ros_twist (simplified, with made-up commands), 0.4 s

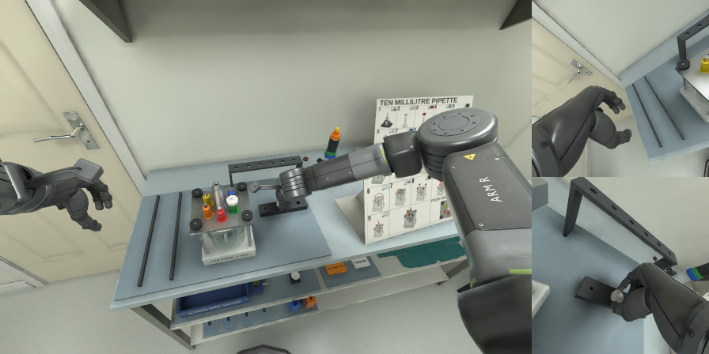R 534 -174 845, 0 0 -100, 98 -18 0, 11, tips 15 29 124, 15 65 125, 7 44 71, -10 40 64, -21 39 58. L 416 253 1056, 0 0 -100, -100 -8 0, 40, tips 15 -19 124, 24 -74 126, 6 -74 125, -10 -40 66, -21 -39 59. Base. Head -13 41. Camera 89 -17 1404, 71 -16 -68, -22 -98 1

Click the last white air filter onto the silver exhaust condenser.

right_twist: {linear: {x: 0.000, y: 0.000, z: 0.000}, angular: {x: 0.00, y: 0.00, z: 0.00}}
right_gripper: {position: 0.000}
right_thumb: {thumb_x: 0.000, thumb_y: 0.000, thumb_z: 0.000}
right_index: {index_x: 0.000, index_y: 0.000, index_z: 0.000}
right_middle: {middle_x: 0.000, middle_y: 0.000, middle_z: -0.009}
right_ring: {ring_x: 0.000, ring_y: 0.000, ring_z: -0.010}
right_little: {little_x: 0.000, little_y: 0.003, little_z: -0.004}
left_twist: {linear: {x: 0.000, y: 0.000, z: 0.000}, angular: {x: 0.00, y: 0.00, z: 0.00}}
left_gripper: {position: 0.040}
left_thumb: {thumb_x: 0.000, thumb_y: 0.000, thumb_z: 0.000}
left_index: {index_x: 0.000, index_y: 0.000, index_z: 0.000}
left_middle: {middle_x: 0.000, middle_y: 0.000, middle_z: 0.000}
left_ring: {ring_x: 0.000, ring_y: 0.000, ring_z: 0.000}
left_little: {little_x: 0.000, little_y: 0.000, little_z: 0.000}
cmd_vel: {linear: {x: 0.000, y: 0.000}, angular: {z: 0.000}}
head: {pan: 0.00, tilt: 0.00}
